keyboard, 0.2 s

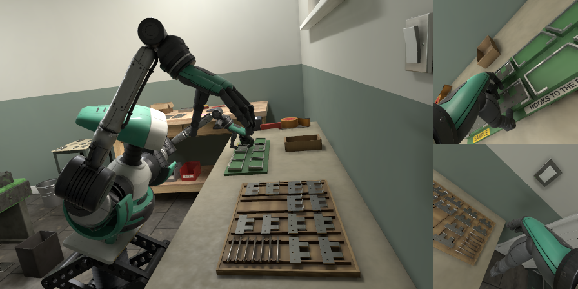R -8 130 625, -1 100 0, 98 1 -20, 96, tips 15 -12 123, 21 106 124, 4 106 125, -13 107 122, -28 104 102. L 77 430 1528, 2 100 7, -98 1 18, 33, tips 16 -14 109, 15 -79 110, 6 -44 70, -10 -40 62, -22 -41 56. Base. Camera 1304, -3 25 97, 99 13 0

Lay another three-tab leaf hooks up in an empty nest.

L> r10 s1 x1 middle 0 1 1 little 0 1 1
